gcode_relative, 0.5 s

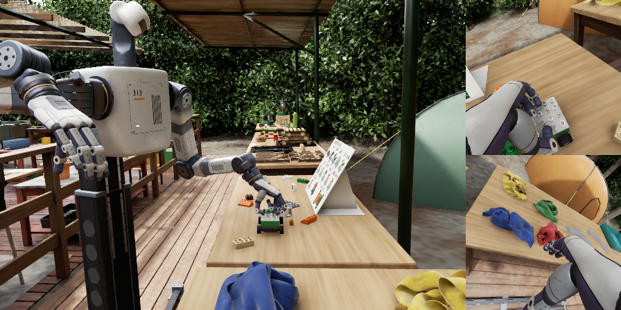R 355 -453 356, 0 0 -100, 100 0 0, 96, tips 15 -12 123, 21 106 124, 4 106 125, -13 107 122, -28 104 102. L 428 252 56, 9 -36 -93, -94 -35 4, 23, tips 18 -20 106, 18 -73 105, 6 -44 74, -10 -40 66, -21 -39 59. Base. Camera 905 -873 468, -48 87 -15, 88 48 -4

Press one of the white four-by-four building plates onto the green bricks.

T1 G91 G1 X4.5 Y2.7 Z1.8 A-0.1 B0.2 C0.0 S96.0
T2 G91 G1 X0.3 Y-0.3 Z4.8 A0.0 B0.0 C0.0 S29.4
T2 M100 (thumb) -2.4 1.8 1.5
T2 M100 (index) -1.7 -2.5 2.6
